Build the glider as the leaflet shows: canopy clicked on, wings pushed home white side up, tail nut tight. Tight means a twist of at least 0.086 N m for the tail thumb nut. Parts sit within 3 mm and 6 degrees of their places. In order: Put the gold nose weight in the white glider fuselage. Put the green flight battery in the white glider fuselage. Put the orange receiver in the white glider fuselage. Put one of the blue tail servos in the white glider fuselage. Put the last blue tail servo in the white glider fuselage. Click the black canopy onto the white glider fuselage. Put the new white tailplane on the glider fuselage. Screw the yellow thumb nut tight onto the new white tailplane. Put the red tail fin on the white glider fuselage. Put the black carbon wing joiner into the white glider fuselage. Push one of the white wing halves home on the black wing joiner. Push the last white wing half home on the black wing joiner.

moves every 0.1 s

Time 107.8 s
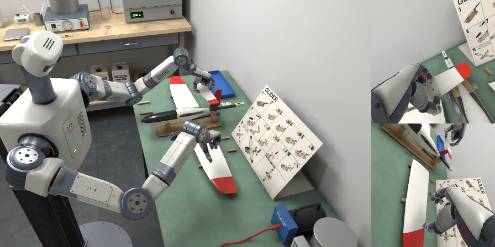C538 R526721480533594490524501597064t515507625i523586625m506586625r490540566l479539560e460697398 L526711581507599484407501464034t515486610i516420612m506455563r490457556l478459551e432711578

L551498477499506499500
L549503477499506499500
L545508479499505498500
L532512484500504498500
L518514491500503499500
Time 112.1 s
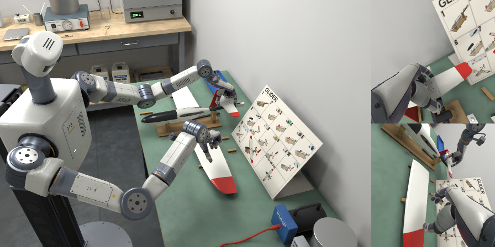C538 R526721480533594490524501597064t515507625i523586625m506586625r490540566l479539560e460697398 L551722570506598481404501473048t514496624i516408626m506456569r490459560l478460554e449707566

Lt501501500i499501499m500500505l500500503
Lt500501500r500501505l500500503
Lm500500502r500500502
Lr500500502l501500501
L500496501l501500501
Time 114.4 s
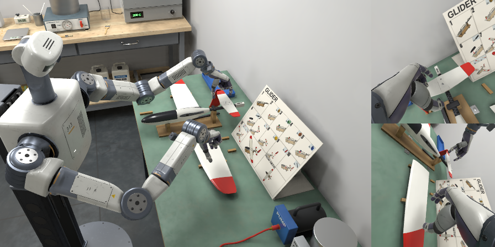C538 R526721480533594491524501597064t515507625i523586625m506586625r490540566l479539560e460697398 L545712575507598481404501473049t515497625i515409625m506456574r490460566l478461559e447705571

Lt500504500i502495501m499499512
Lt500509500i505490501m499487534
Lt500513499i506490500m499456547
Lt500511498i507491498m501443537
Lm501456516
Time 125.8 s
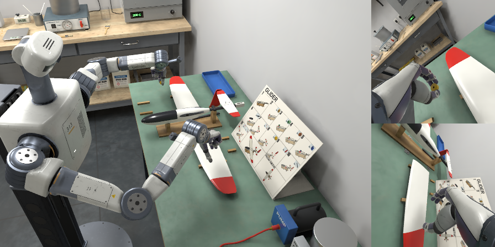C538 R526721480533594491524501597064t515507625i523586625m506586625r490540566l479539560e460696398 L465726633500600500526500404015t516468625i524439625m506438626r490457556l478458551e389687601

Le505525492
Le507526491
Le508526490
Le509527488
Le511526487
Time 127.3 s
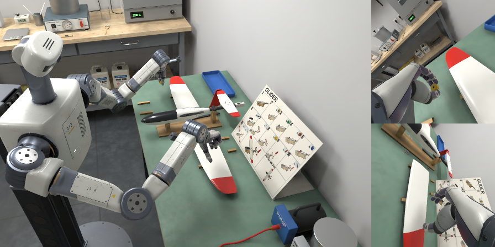C538 R526721480533594490524501597064t515507625i523586625m506586625r490540566l479539560e460697398 L465726633500600499526499403015t516468625i524439625m506438626r490457556l478458551e410723578

Le522512479
Le522510479
Le523508479
Le524507478
Le525505477
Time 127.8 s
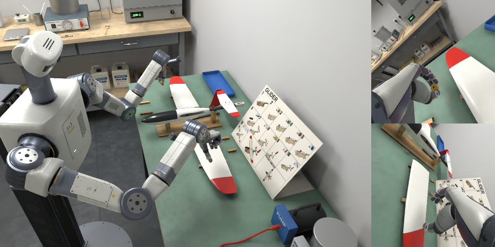C538 R526721480533594490524501597064t515507625i523586625m506586625r490540566l479539560e460697398 L465726633500600499526499404015t516468625i524439625m506438626r490457556l478458551e422728566

Le525503477
Le526501477
Le526499477
Le526496477
Le527494477
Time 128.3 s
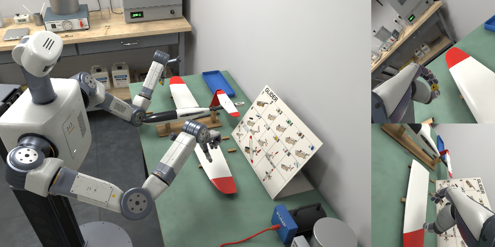C538 R526721480533594490524501597064t515507625i523586625m506586625r490540566l479539560e460697398 L465726633501600499526499403015t516468625i524439625m506438626r490457556l478458551e436728554

L501500499t500489496e526492478
L501499499t500488496i499504499
L500499499
hold
hold
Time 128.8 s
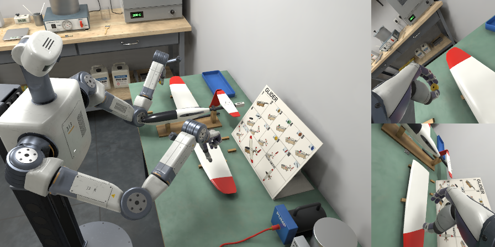C538 R526720480533594490524501597064t515507625i523586625m506586625r490540566l479539560e460697398 L465726634500600500526500404015t516468624i524439625m506438626r490457556l478458551e437728553

R501500499
Lt500490497i500503499
L502498500
L505493502500502500500
L509486505500504500500i499503499e501492512
L513479507500505500500e500488520
L516473508500507500500e500483525
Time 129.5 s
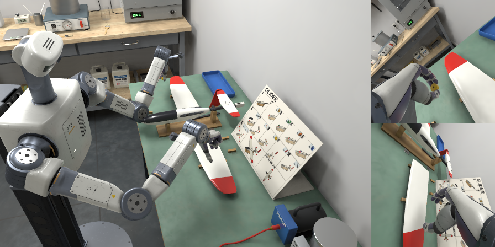C538 R526721480533594491524501597064t515507625i523586625m506586625r490540566l479539560e460696398 L468721635500600500522500402015t516468624i524439625m506438625r490457556l478458551e438725558

L520465508500510500500e501478528
L526458506500512500500e502472532
L532453502500515499500t500488497i499504499e501467535
L537451495500518499500t500487496m500508497e500463534
L542453486500522499500t501485496i499505499e503462527
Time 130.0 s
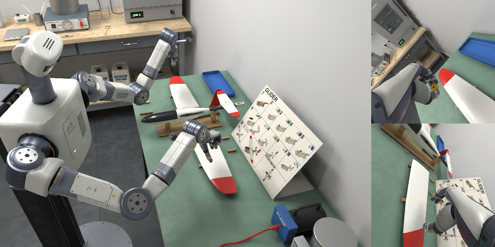C538 R526721480533594490524501597064t515507625i523586625m506586625r490540566l479539560e460697398 L483699637499600500497500400015t515468624i523439625m506438626r490457556l478458551e438709575

L547460477500524499500i499505498e505466519
L544473472500523499500m499509496e500473517
L541487469500521499500e493479517
L542500463499521499500e491485514
L542511455499523499500e491491510
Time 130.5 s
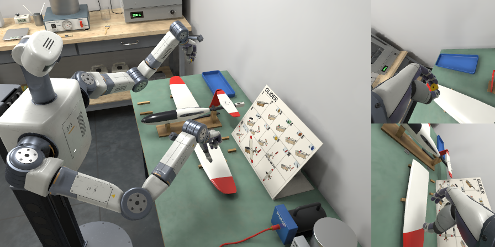C538 R526721480533594490524501597064t515507625i523586625m506586625r490540566l479539560e460696398 L506687622499600501458500409014t516468624i523439625m505438625r490457556l478458551e437695585

L538524449499523499500e487497510
L528535450499521499500e480501512
L515540457499516499500e475501514
L503536468499511499500e473499514
L497530479499507499500e476496513
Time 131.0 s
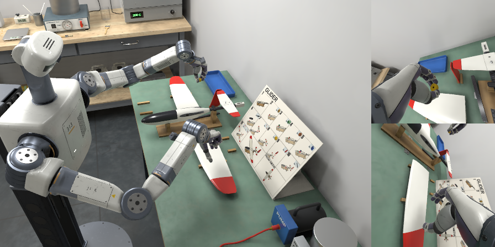C538 R526720480533594491524501597064t515507625i523586625m506586625r490540566l479539560e460696398 L518703600499600501432500427014t516468624i523439625m505438625r490457556l478458551e428693591

L495522486498504499500e480494511
L496516490499502499500e486494508
L497509495t500489496i500504499m500507497e491496505
L499504498t499490497i500503499e496499502
L500501500499501500500
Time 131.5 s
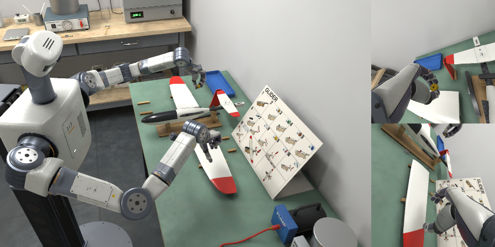C538 R526721480533594491524501597064t515507625i523586625m506586625r490540566l479539560e460696398 L516711596500600500429500430014t515468624i524439625m505438625r490457556l478458551e421691594

hold
L500500500
hold
L503497498500498500500
L506493495500496500500
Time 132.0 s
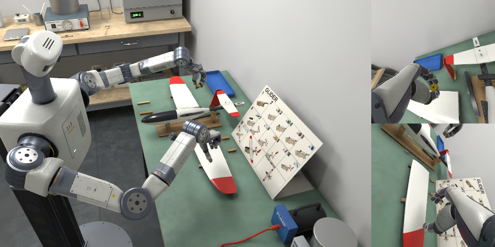C538 R526720480533594490524501597064t515507625i523586625m506586625r490540566l479539560e460696398 L516710596500600500429500429015t515468624i524439625m505438625r490457556l478458551e422691594

L514491489500492500500
L522492483501487500500
L529495479501484501500t501488496
L530497477501483501500
L530499477501483500500
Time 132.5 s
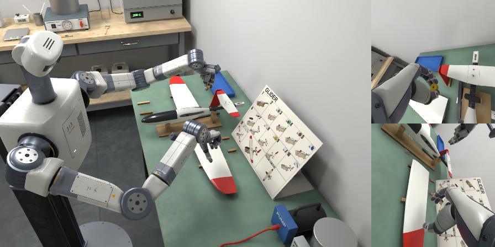C538 R527721480533594490524501597064t515507625i523586625m506586625r490540566l479539560e460696398 L529707586499600500450500413014t515468624i524439625m506438625r490457556l478458551e441694582

L530500477501483500500t501490497
L530502477501483500500
L530504477501483501500
L529507478501483501500t500487497i499505499m500508497
L528509479501484500500t500489497i499504499
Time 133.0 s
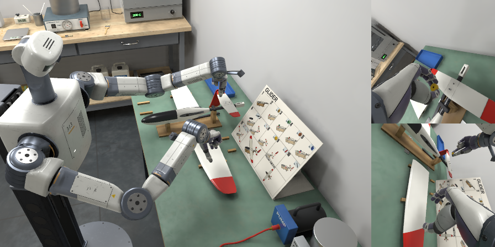C538 R526721480533594490524501597064t515507625i523586625m506586625r490540566l479539560e460696398 L544708575498600501477500403014t516468624i524439625m506438625r490457556l478458551e462690562

L521511484501488500500t500487496i499505499
L512511491501493500500t500486496m500509497
L505508496501497500500t500487496m500508497
Lt500490497i499503499m500507497
hold
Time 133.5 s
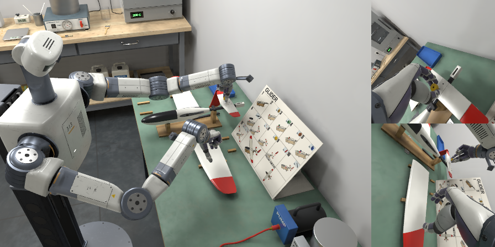C538 R526721480533594490524501597064t515507625i523586625m506586625r490540566l479539560e460696398 L550713570497600502489502401014t515468624i524439625m506438626r490457556l478458551e468687551

hold
hold
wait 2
L500503501500499498500
L500505501500499496500
L500505501501500497500
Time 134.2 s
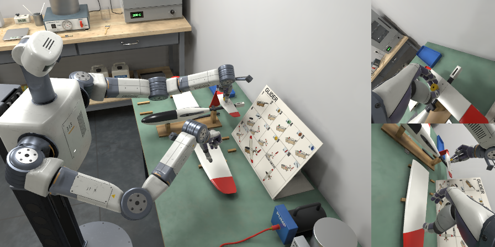C538 R526721480533594491524501597064t515507625i523586625m506586625r490540566l479539560e460696398 L550714570499600502490502401015t515468624i523439625m506438625r490457556l478458551e467689552

L500504501
L500504500500500499500
hold
L500501500
hold
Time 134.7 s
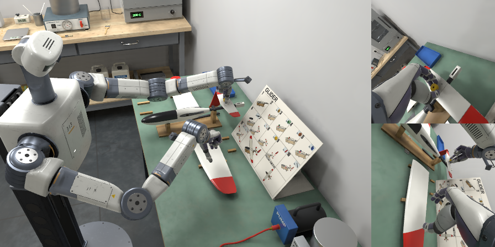C538 R526721480533594491524501597064t515507625i523586625m506586625r490540566l479539560e460696398 L550715571502600503490503401015t515468624i523439625m506438625r490457556l478458551e466690553

L499501500
L499501499
L500501499
hold
L501501500
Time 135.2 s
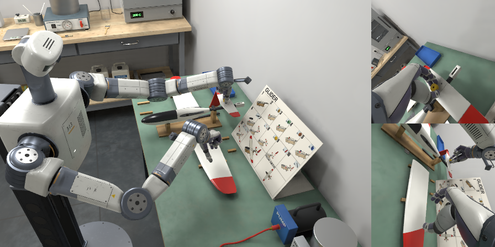C538 R526721480533594490524501597064t515507625i523586625m506586625r490540566l479539560e460696398 L550716570502600503490503401015t515468624i523439625m506438625r490457556l478458551e466690553

hold
L500502500
L500503500
hold
L500501500
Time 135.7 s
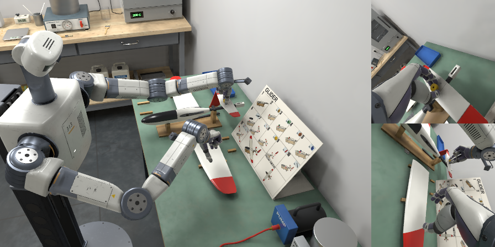C538 R526721480533594491524501597064t515507625i523586625m506586625r490540566l479539560e460696398 L550717570502600503490503401015t515468624i523439625m506438625r490457556l478458551e466691553

hold
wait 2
L500501500500521501500e486508521
L500501500501542501500
L499501500501551501500
L499501501501551501500t501488497i500505499
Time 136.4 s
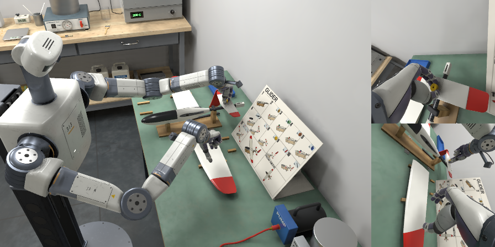C538 R526720480533594491524501597064t515507625i523586625m506586625r490540566l479539560e460697398 L550717570502600503445503417015t515468624i523439625m506438625r490457556l478458551e458695564

L500501500501551501500t501486496i500505498m500508497
L500501500500551501500
L500501501500551501500m500508497
L500501501500552501500
L500501501501551501500
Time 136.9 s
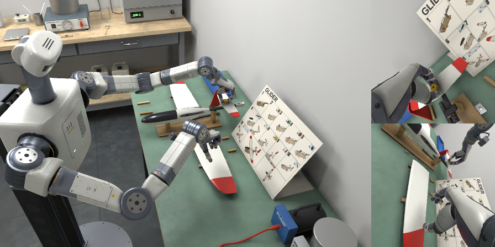C538 R526720480533594491524501597064t515507625i523586625m506586625r490540566l479539560e460697398 L549717570501600503400501495014t516468624i524440624m506438625r490457556l478458551e447695577

L500500501501551501500
L501500501500550501500
L501501501499547501500t500488497m500506498
L502501501498532501500t499495499i500501500m500502499
L502502502497511501500t499501500i500499500m500499500
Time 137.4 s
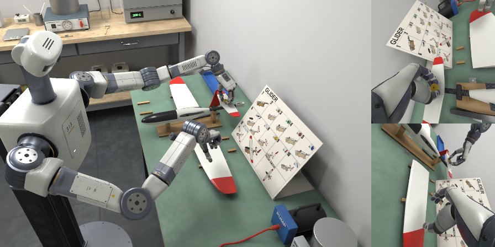C538 R526720480533594490524501597064t515507625i523586625m506586625r490540566l479539560e460696398 L549717570501600502428500569015t517469625i524440624m506439625r490457556l478458551e457686571

L502502501498486501500t499502500i500497500m500496500
L502502500499467501500t499504499i500495500m500494500e481527510
L502501500499465500500t499509499i500490500m500490500r500500503l500501501e484529504
L505500499500480499500t499509499r500500504l501502505
L506500497500494500500t499505500i500494501r500501504l500502504
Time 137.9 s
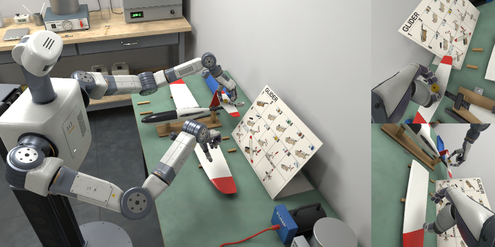C538 R526720480533594491524501597064t515507625i523586625m506586625r490540566l479539560e460696398 L550717571500600500408501538030t516476624i524432625m506430625r490457557l478459552e452694572

L505501497m500499500r500502506l501501506
L505500500500500500500r500503504
L507500503r500502503l501501504
L508500504r500500502l500500502
L508500503t499496500r500500502l500500501
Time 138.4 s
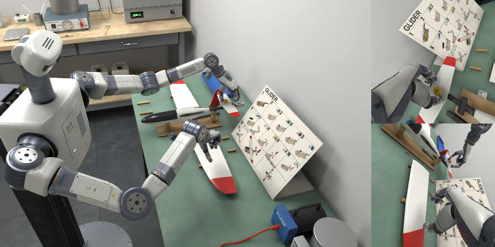C538 R526720480533594490524501597064t515507625i523586625m506586625r490540566l479539560e460696398 L553717571500600500407500537040t516483625i524428626m506428625r490460565l479461559e455692570

L508500501t499494500
L509501500t499492499
L509500498t500491499
L508500495t501491499
L506500493t503492499
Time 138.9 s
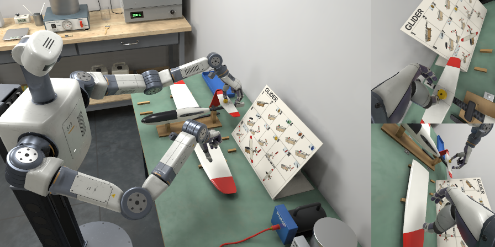C538 R526721480533594490524501597064t515507625i523586625m506586625r490540566l479539560e460696398 L557717571500600500407500537037t511480624i524428626m506428625r490460566l479461559e459688567

L504500492
L502499492t505497500
L501500491t506499500
L499500491t506502501
L496501491t507503501
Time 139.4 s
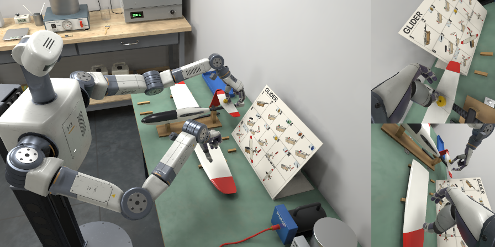C538 R526721480533594490524501597064t515507625i523586625m506586625r490540566l479539560e460696398 L559717568501600500407501537029t514471623i524428626m506428625r490460566l479461559e460689566

L494501493t506506501
L492502495t504508501
L492501498t501509501
L492501501t499509501
L492501503t497508501
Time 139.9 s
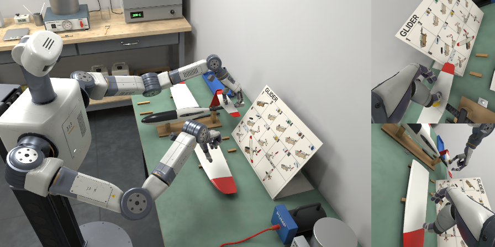C538 R526721480533594491524501597064t515507625i523586625m506586625r490540566l479539560e460696398 L556717565500600500407501537033t520476624i524428626m506428625r490460566l479461559e457692568

L493501505t496507501
L494501506t495505501
L495500507t494504500
L497500508t494502500
L499500509t494500500
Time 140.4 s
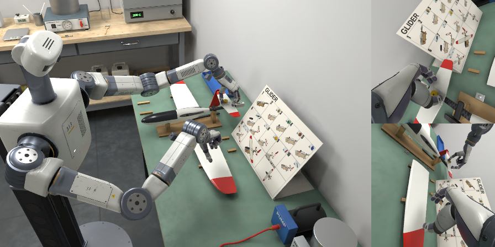C538 R526720480533594491524501597064t515507625i523586625m506586625r490540566l479539560e460696398 L553717568500600500407500537041t517484625i524428626m506428625r490460566l479461559e454693570

L502500508t495498500
L504500507t496496499
L505501505t497495499
L506500503t498494499
L507500502t499494499
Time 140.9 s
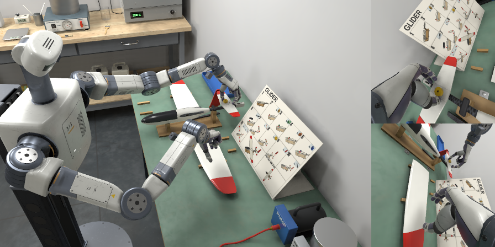C538 R526720480533594490524501597064t515507625i523586625m506586625r490540566l479539560e460696398 L554717571500600500407500537040t512483625i524428626m506428625r490460566l479461559e456691569

L508500500t500493499
L508500498t502493499
L507500496
L506500494t504494500
L505500493t505495500
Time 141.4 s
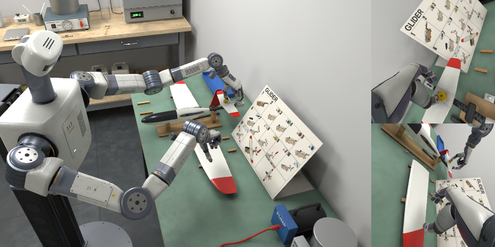C538 R526721480533594490524501597064t515507625i523586625m506586625r490540566l479539560e460696398 L558717571500600500407500537035t511478624i524428626m506428625r490460566l479461559e459688567

L503500492t506496500
L501500491t506498500
L498500491t507500501
L496501491t507502501
L494502493t506505501
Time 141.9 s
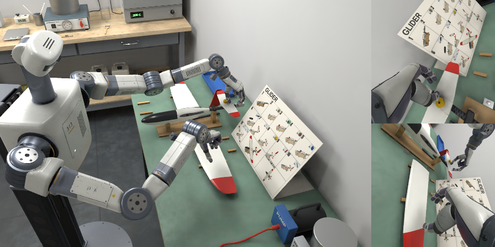C538 R526721480533594491524501597064t515507625i523586625m506586625r490540566l479539560e460696398 L558717567500600500407501537029t516472624i524428626m506428625r490460566l479461559e459689566

L492502496t503507501
L492501499t501508501
L492501501t499508501
L492500503t497508501
L493501505t496507501
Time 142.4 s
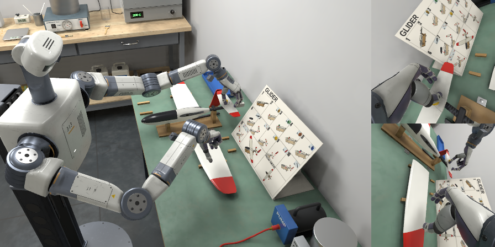C538 R526721480533594491524501597064t515507625i523586625m506586625r490540566l479539560e460696398 L555717565500600500407501537034t520476624i524428626m506428625r490460566l479461559e456693568

L494500506t495506500
L496500507t495504500
L498500508t494503500
L499500509t494501500
L501500509t494499500
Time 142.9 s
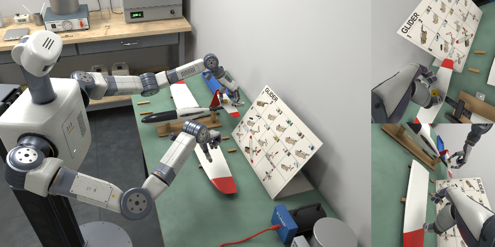C538 R526720480533594491524501597064t515507625i523586625m506586625r490540566l479539560e460696398 L553717568500600500407500537041t517484625i524428626m506428625r490460566l479461559e454693570

L504500508t495497499
L505500505t497495499
L506500503t499494499
L507500502
L508500500t501494499
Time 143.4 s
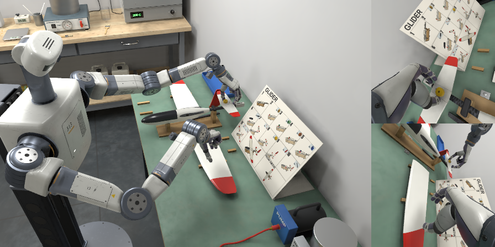C538 R526720480533594490524501597064t515507625i523586625m506586625r490540566l479539560e460696398 L555717571500600500407500537040t512482624i524428626m506428625r490460566l479461559e457690569

L508500498t502494500
L507500496t503494500
L506500494t504494500
L505500493t505494500
L503500491t506495500
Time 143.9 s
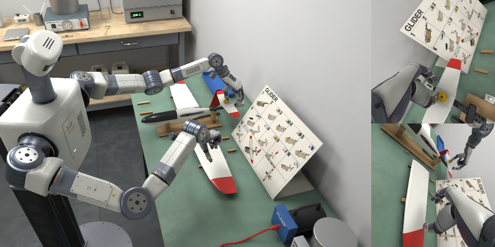C538 R526721480533594490524501597064t515507625i523586625m506586625r490540566l479539560e460696398 L558717571500600500407500537036t510479624i524428626m506428625r490460566l479461559e459688566

L501500490t507497500
L499501491t507500500
Lt508502500
Lt506505501
Lt504506501
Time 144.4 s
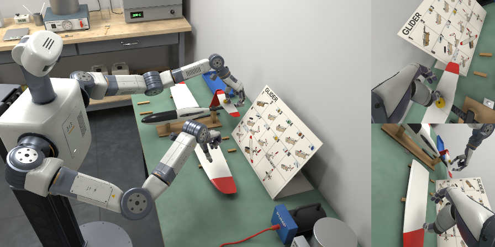C538 R526721480533594491524501597064t515507625i523586625m506586625r490540566l479539560e460696398 L559717567500600500407500537029t518472623i524428626m506428625r490460566l479461559e460689565

Lt502508501
Lt500509501
Lt499510501
L497501499t498510501
L495501497t498511501
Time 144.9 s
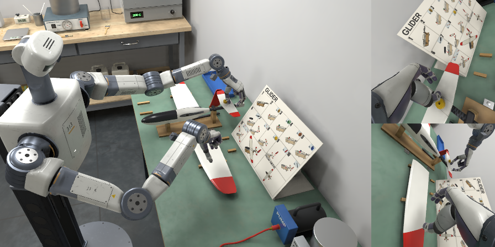C538 R527721480533594491524501597064t515507625i523586625m506586625r490540566l479539560e460696398 L559717567500600500407501537031t518474624i524428626m506428625r490460566l479461559e460689565

L493501497t498512501
L491501498t498512501
L491502501t497512501
L491502503t496511501
L492501505t495509501
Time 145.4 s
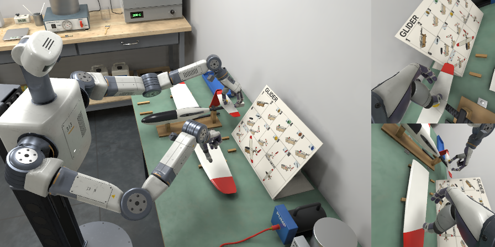C538 R526721480533594491524501597064t515507625i523586625m506586625r490540566l479539560e460696398 L556717565500600500407501537038t519481624i524428626m506428625r490460566l479461559e456693568

L493501507t494505500
L494501507t494502500
L496500508t494499500
L498500508t496497500
L500500508t497495500
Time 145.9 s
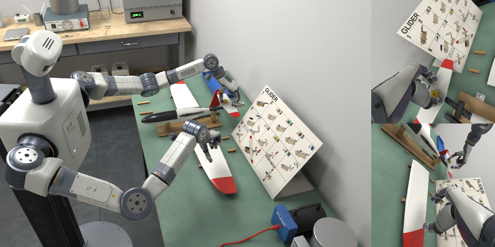C538 R526720480533594491524501597064t515507625i523586625m506586625r490540566l479539560e460696398 L553717568500600500407500537044t514487625i524428626m506428625r490460566l479461559e454693570

L502500507t498494499
L504500506t500493499
L505500505t501493499
L506500504t501493499
L507500501t502493499
